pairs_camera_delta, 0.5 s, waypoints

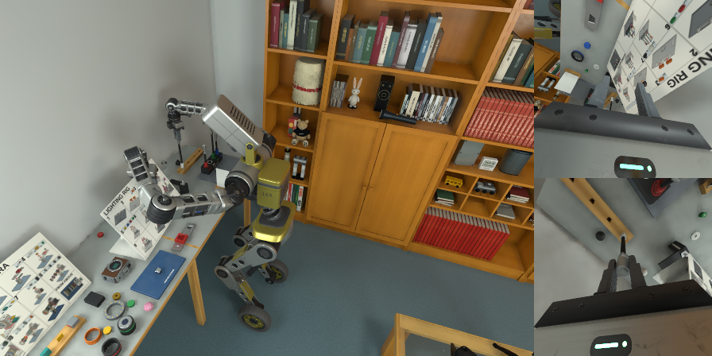R -519 -234 1852, -3 78 62, 65 49 -58, 21. L -524 21 1417, -3 52 85, -100 -3 -1, 45. Base. Camera 1227, 3 -78 -62

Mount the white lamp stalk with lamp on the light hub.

R: position x=+21 y=-75 z=-58 rotation rx=+0.0 ry=-0.1 rz=+0.0 grip=-21 | L: position x=+0 y=+0 z=+0 | base forward=+0 left=+0 turn_left=+0.0
